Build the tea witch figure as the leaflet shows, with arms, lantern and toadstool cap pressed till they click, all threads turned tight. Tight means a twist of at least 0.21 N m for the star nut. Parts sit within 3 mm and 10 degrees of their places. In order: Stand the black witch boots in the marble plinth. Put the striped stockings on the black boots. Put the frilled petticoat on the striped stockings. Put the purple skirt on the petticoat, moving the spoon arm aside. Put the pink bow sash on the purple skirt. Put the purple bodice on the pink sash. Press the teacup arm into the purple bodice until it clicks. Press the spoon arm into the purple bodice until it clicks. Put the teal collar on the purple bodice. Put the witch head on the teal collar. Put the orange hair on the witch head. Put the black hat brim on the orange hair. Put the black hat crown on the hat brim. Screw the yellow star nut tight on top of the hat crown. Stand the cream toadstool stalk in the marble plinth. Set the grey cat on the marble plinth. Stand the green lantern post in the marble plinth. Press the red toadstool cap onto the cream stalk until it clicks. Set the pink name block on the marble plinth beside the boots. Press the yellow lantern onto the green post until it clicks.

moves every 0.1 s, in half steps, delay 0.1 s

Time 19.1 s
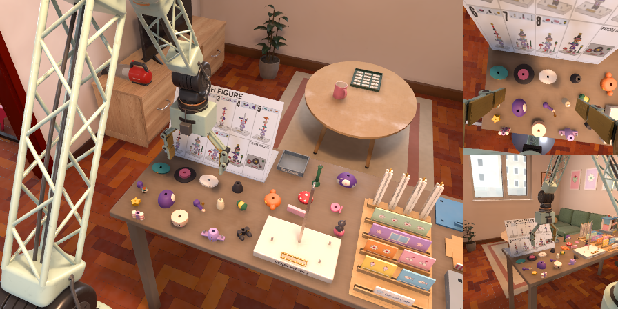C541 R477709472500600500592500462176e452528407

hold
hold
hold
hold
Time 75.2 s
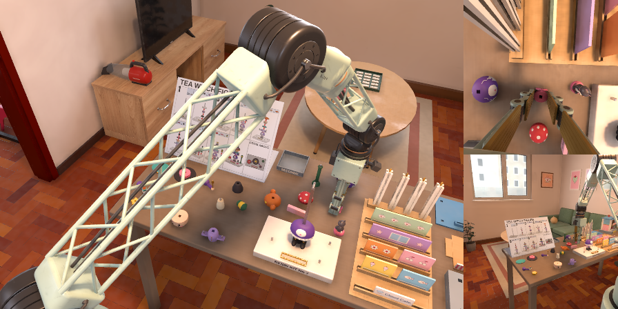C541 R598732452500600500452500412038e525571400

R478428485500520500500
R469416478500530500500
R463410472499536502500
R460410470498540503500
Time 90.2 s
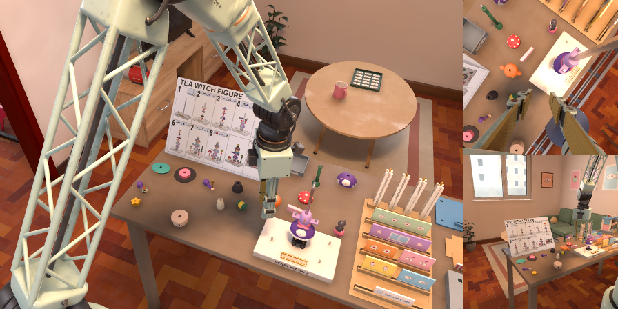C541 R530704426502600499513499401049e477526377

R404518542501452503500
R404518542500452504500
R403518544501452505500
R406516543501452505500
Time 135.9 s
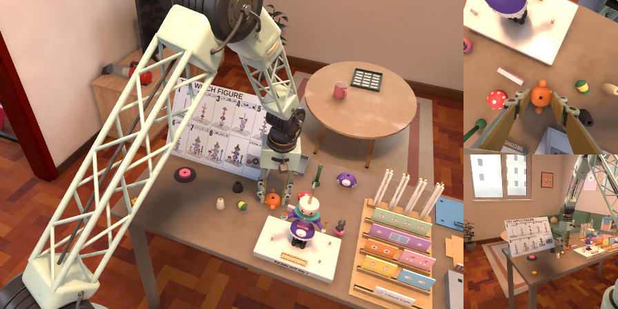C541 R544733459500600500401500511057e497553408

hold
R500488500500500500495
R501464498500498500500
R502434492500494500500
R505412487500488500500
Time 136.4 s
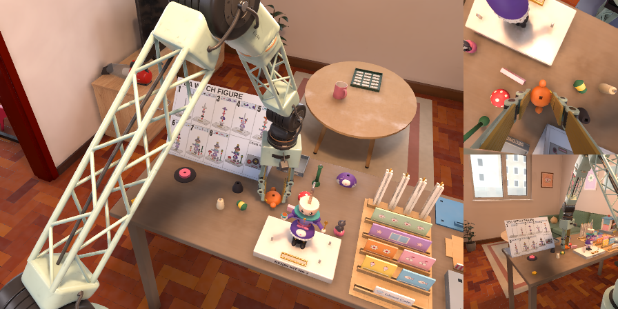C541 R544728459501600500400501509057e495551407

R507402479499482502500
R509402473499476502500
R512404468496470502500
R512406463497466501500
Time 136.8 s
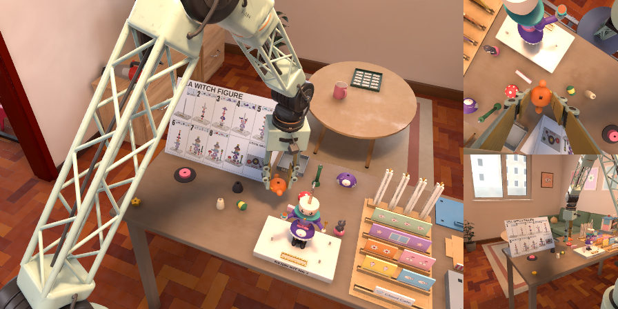C541 R546709455501600501400501497057e488539396

R515408458497462501500
R515410453497458501500
R517410454496458502500
R518410453496458502500
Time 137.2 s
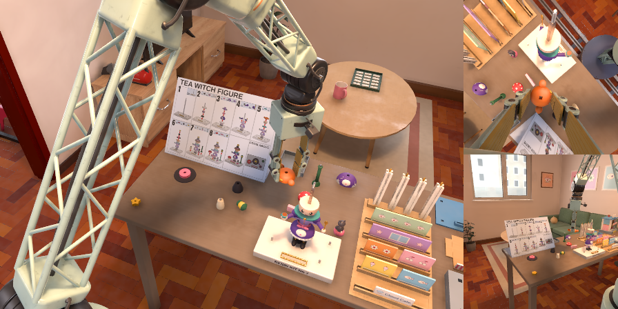C541 R549687445501600501406501465057e481530383

R517412450497456501500
R516414447497454501500
R519420442497452501500
R523428435497450501500
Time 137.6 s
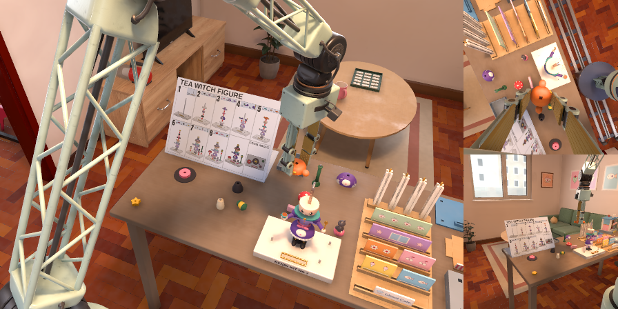C541 R553667434500600502424501435057e474523370

R526444427497450501500
R528466424496452500500
R525486432496460500500
R519500446496472500500
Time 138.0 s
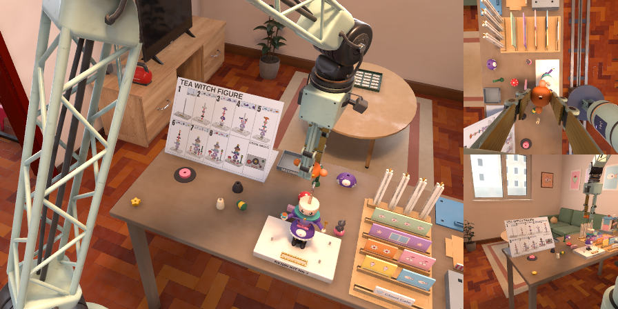C541 R557657420500600502449502414057e470518360

R511506465496484500500
R506506485496492500500
hold
R499500502498500499500
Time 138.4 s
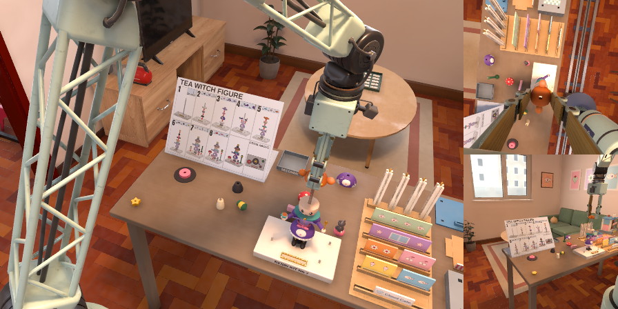C541 R560657412500600500462500408057e471518357

hold
hold
R500508500
R500514500
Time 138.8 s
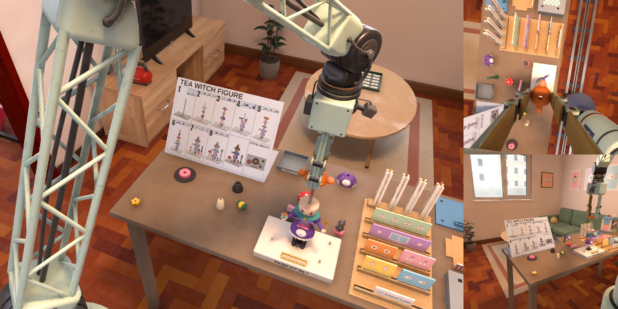C541 R560658412500600500462500408057e471518357

R500522500
R500524500
R500528500
R500528500
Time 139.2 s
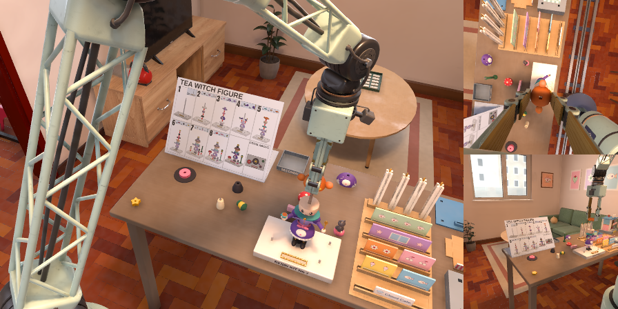C541 R560662413500600500462500408057e473519358

R500530500
R500532500
R500542500
R500550500
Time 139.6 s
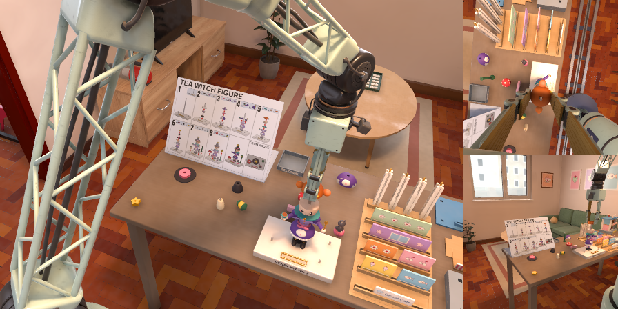C541 R560669412500600500462500408057e476520360

R500546500
R500532500
R500522500
R500520500
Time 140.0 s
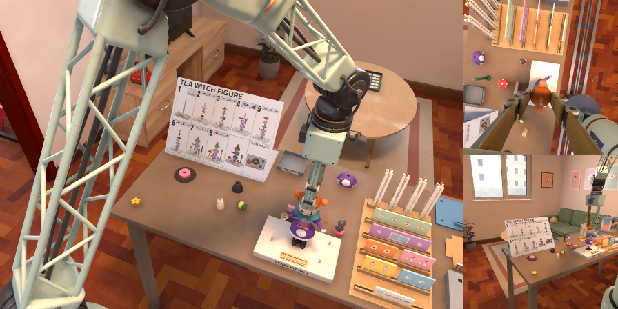C541 R560678412500600500462500408057e480523363

R500512500
hold
hold
R500502500500500500518
hold
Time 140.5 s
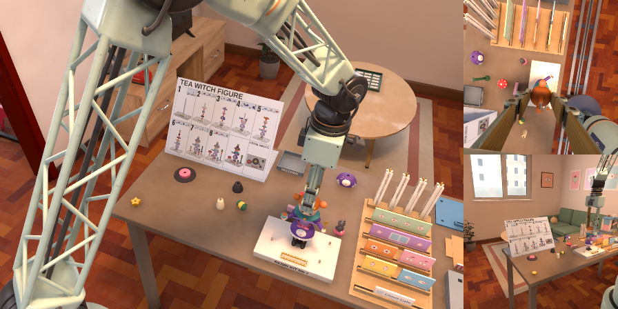C541 R560680412500600500462500408057e481523363

hold
hold
hold
hold
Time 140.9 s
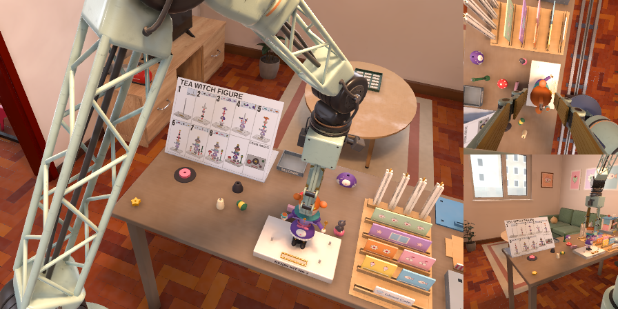C541 R560681412500600500462500408075e481523363

R489502507
R466510520
R441518535500500500494
R422524548
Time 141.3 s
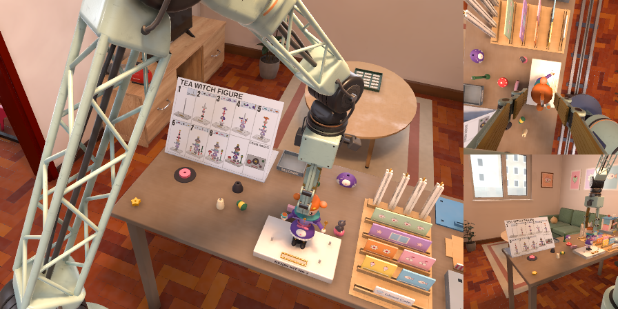C541 R557682414500600500462500408075e480523364

R412526553
R411528555
R413530556
R412532560
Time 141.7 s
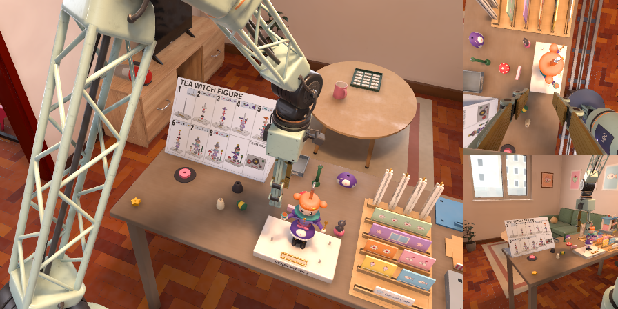C541 R539687425501600499461500408069e472522370

R415534564
R418534563
R421534565502502504500
R420536567
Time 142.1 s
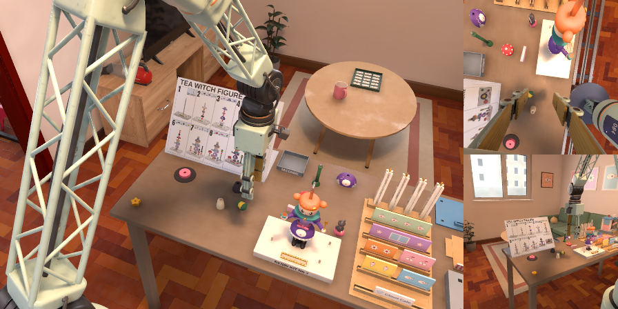C541 R522694437501600499461499408069e467523380

R423540569
R425538570
R424540572
R424540572
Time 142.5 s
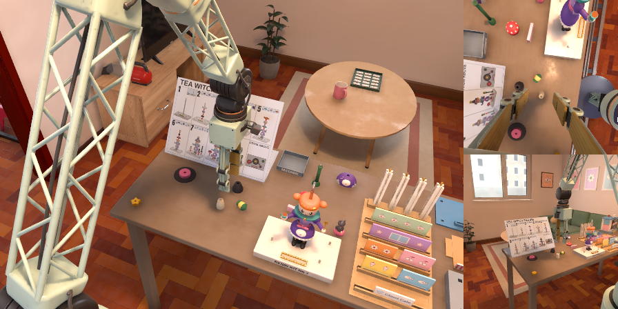C541 R506702451501600498461499408069e462527392

R425540570
R427538571
R424538572
R424538572
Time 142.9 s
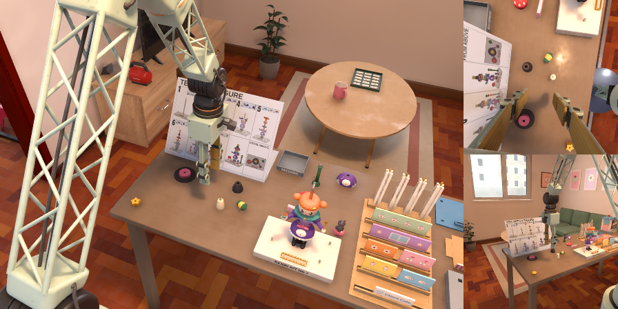C541 R487712469501600498461499408069e457533406

R425540570
R430538570
R438532559
R455524543
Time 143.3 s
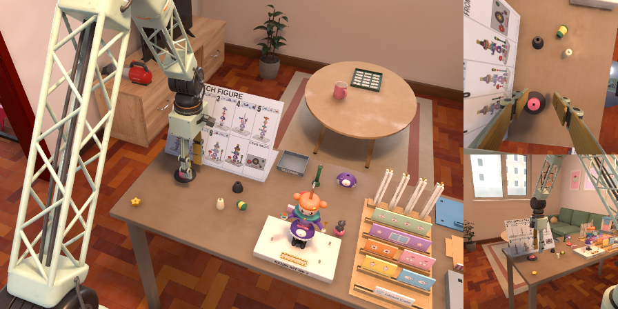C541 R473719482501600498461498408069e449540419

R473514526505502503500
hold
R498500503503500502500
hold
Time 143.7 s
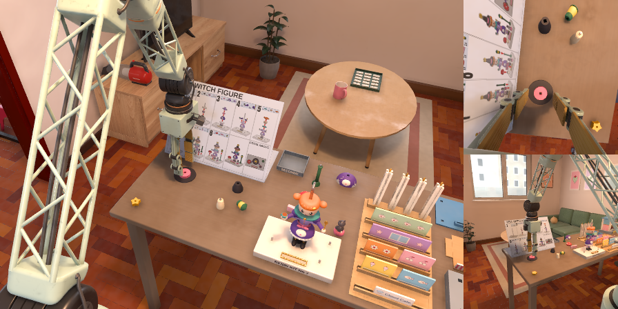C541 R464723490501600499460499408069e446543424

hold
R503520499
R502538501
R502544501
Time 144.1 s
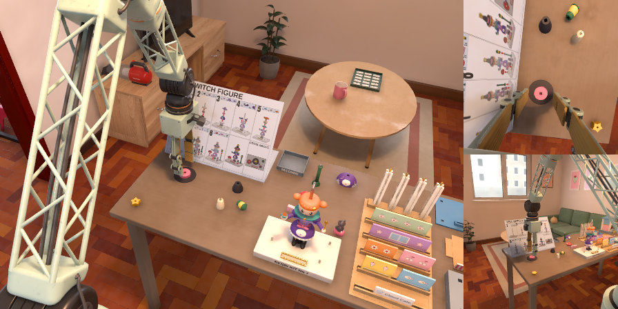C541 R465723490500600500460500408069e447543425

R498532499
R498518499
hold
hold
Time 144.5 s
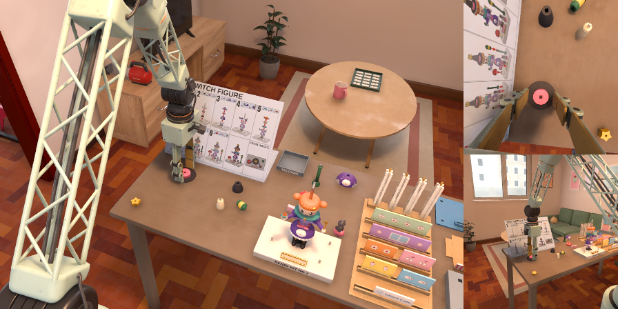C541 R465732490500600500460500408069e448548430

hold
R500500500500500500467
hold
hold
hold
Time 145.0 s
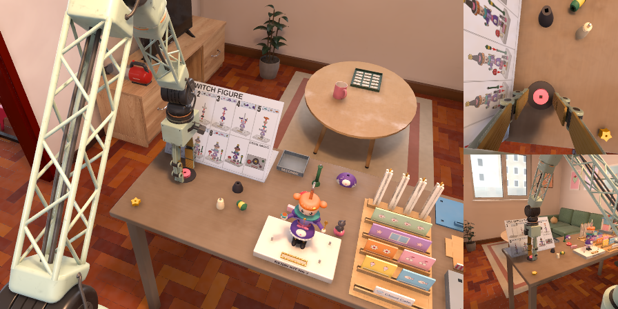C541 R465732490500600500460500408069e448547429

hold
hold
R503496499
R507476495500496500500
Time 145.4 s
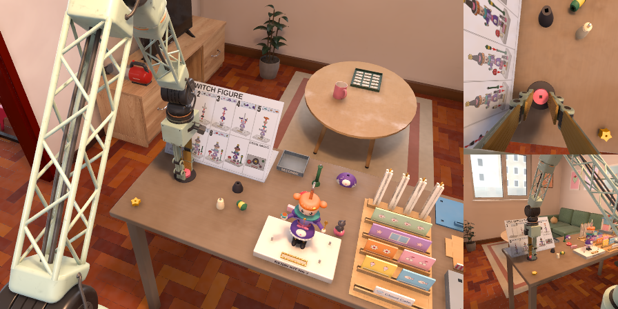C541 R465732490500600500460500408041e448547429

R517452487500492500500
R532432472500484500500
R550426462500478500500
R559426453497474501500
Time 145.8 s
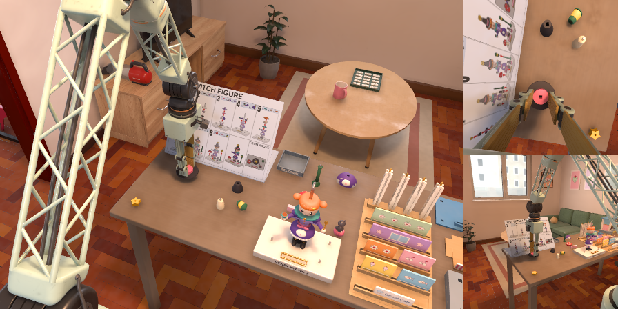C541 R468723487500600501466501406041e449541422

R563430451497470501500
R567434448496468500500
R568434447497470498500
R568438449497470498500
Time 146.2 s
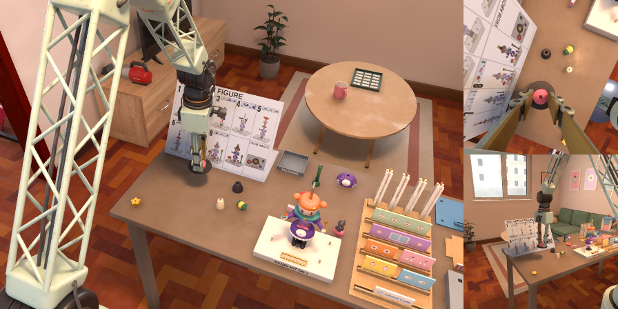C541 R480709478499600502485501401041e453532406

R568436447497468498500
R568438447497468498500
R568436447497470498500
R568438449497470498500
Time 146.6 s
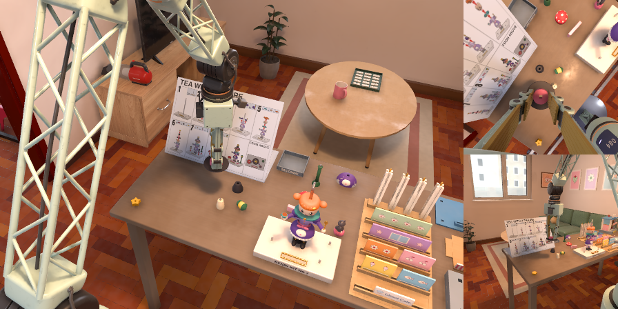C541 R496693465499600502512502401041e456525391

R569436448495468497500
R569436448496468495500
R568436447497470498500
R569438448497470498500
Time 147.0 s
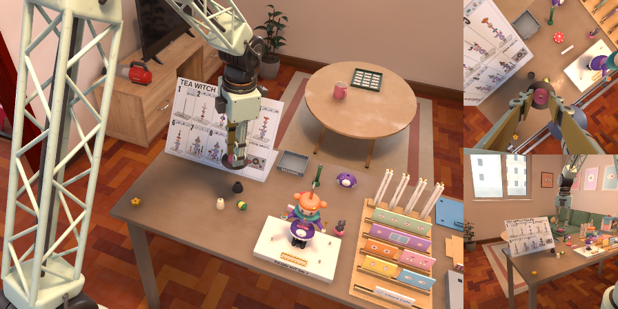C541 R511679453499600501535502406041e458520378

R569438448497468498500
R570444446497468498500
R574448443497468498500
R577458438497468498500
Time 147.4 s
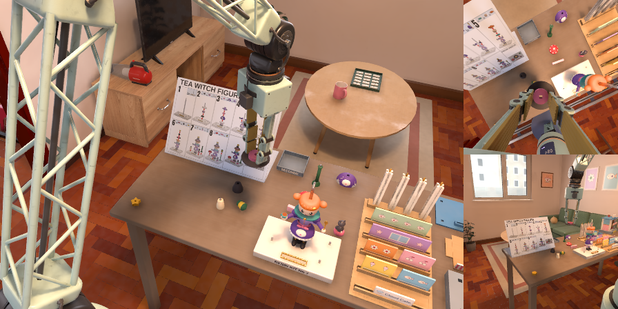C541 R526665442499600502556502417041e459517368

R579464435497468498500
R582474434498468496500
R582482434496468495500
R580492433496470495500
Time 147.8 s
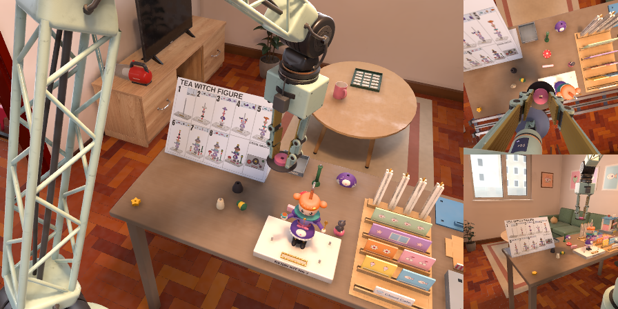C541 R542657428499600502575502434041e463516361

R575498437497474498500
R559504449497480498500
R540504466498486496500
R519502483
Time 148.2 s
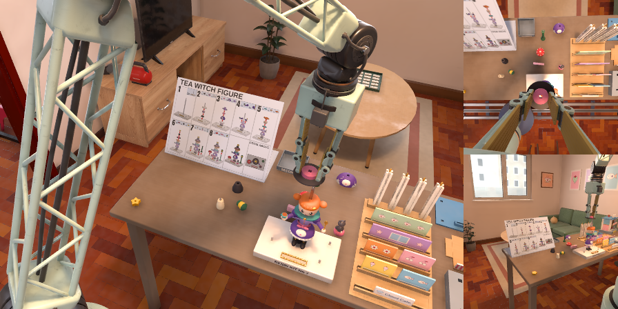C541 R558656415498600501586502450041e470518357

hold
hold
hold
R500508500500502500500
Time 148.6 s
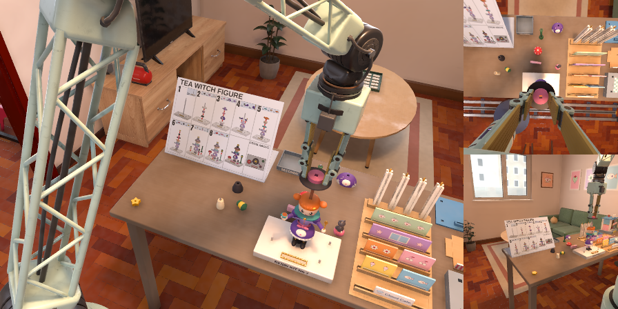C541 R560656412500600500588500452041e470518357

R501516498500504500500
R503522499
R502526501
R500530500
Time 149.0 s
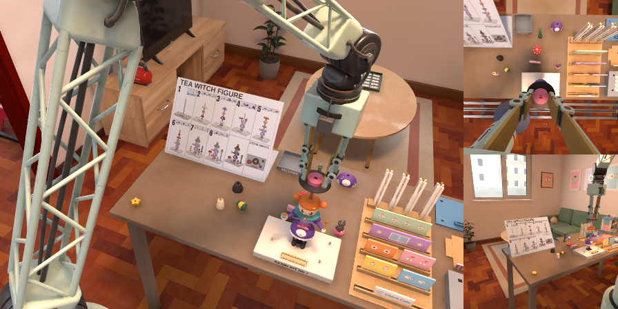C541 R560659412500600500587500451041e472518358

R500530500
R500532500500500500500
R500536500
R500534500
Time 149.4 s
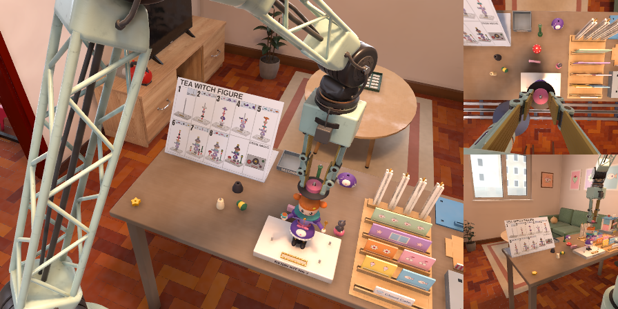C541 R560666412500600500587500451041e475520359

R500530500
R500528500
R500524500
R500512500
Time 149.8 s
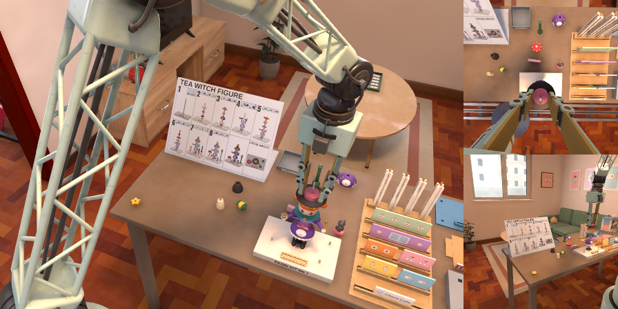C541 R560673412500600500587500451041e478521361

hold
hold
R500502500500500500517
hold
hold
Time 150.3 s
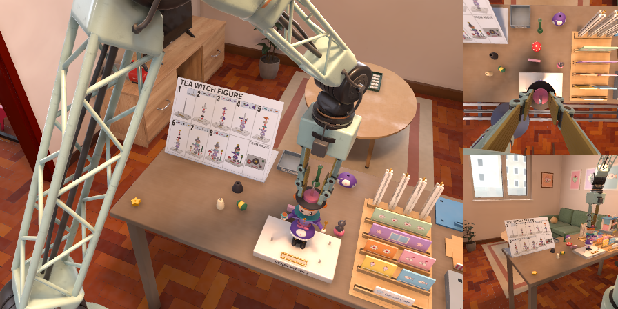C541 R560675412500600500587500451041e478522362

hold
hold
hold
R499488506
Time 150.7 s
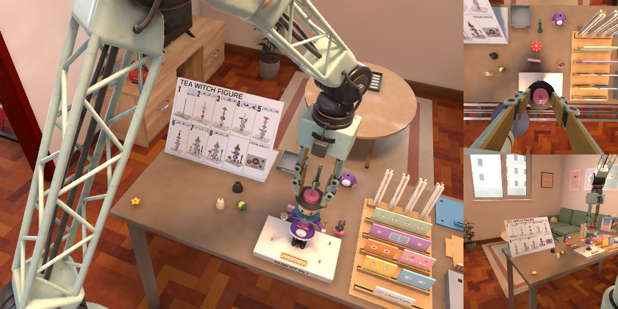C541 R560675412500600500587500451058e478522362

R496466516500498500500
R488458537500496500500
R477472568500494500500
R467500590500492500508
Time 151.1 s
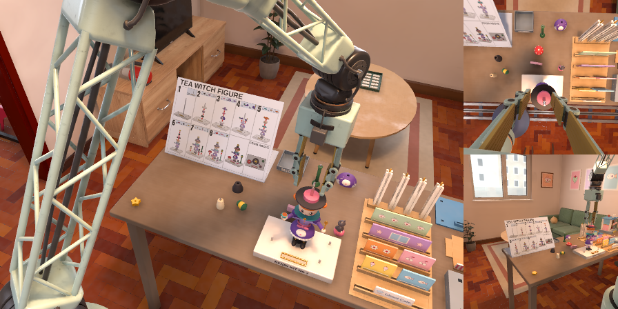C541 R558668418500600500588500452058e476521362

R459524592500492500500
R453546582502492501500
R449558572502492501500
R447564564502492501500
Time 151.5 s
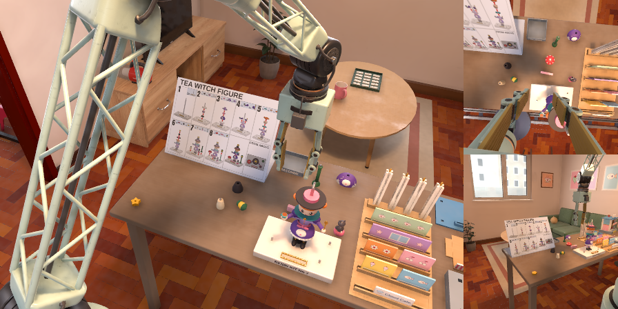C541 R549675437501600499591499458066e475523372

R445568560503492502500
R445570556503494502500
R446572554503494502500
R446574554504494500500
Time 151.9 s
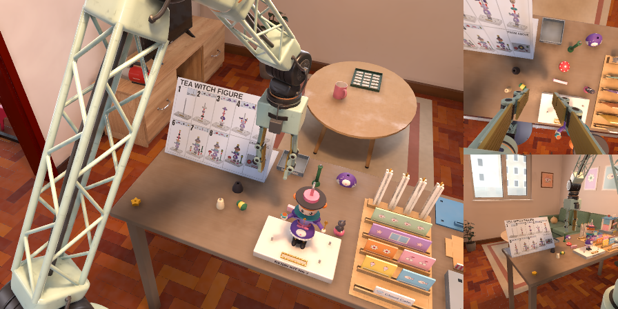C541 R538689449500600498593499462066e476528384

R444574553504494500500
R442572552503494502500
R444572553503494502500
R447572553503492502500
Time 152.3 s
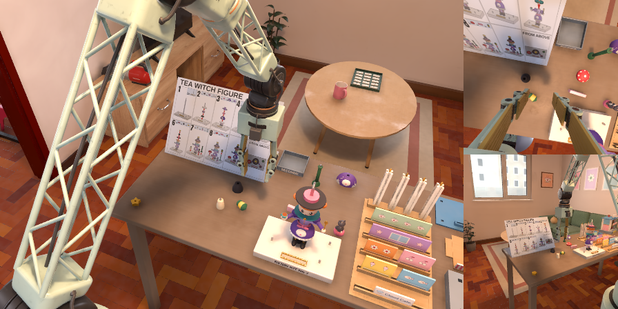C541 R526705461500600498594499467066e476534396

R448570551
R456560541503494499500
R467542529
R480524519503498502500
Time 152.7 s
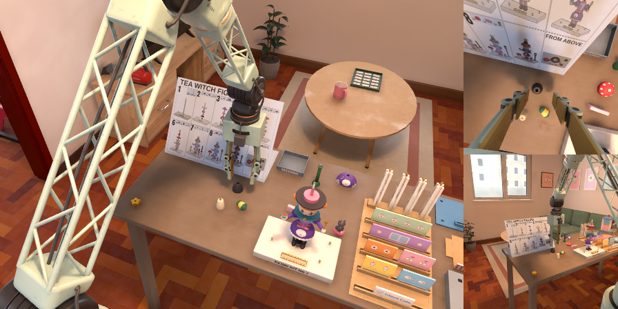C541 R516718470501600498596499471066e475541409

R492512507
hold
hold
hold
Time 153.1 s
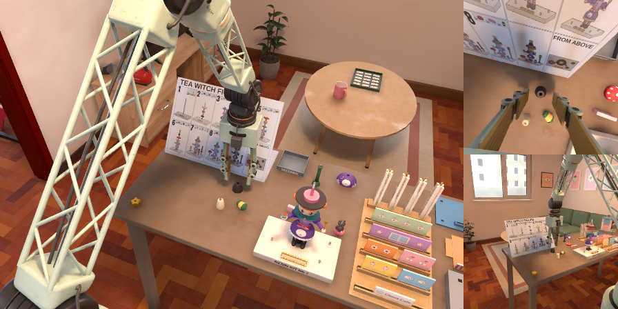C541 R514721473500600499596500471066e475543412

R500518500
R500536500
R500546500
R500538500
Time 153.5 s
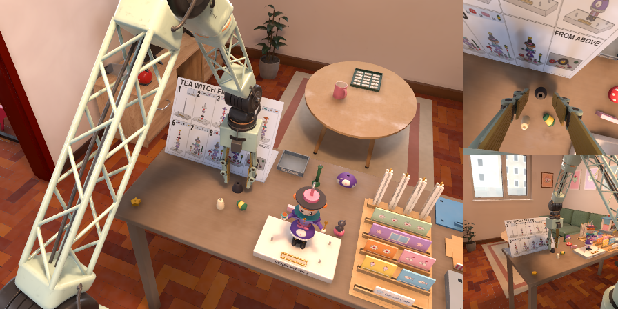C541 R514726473500600499596500471067e476545414

R500532500
R500526500
R500514500
hold
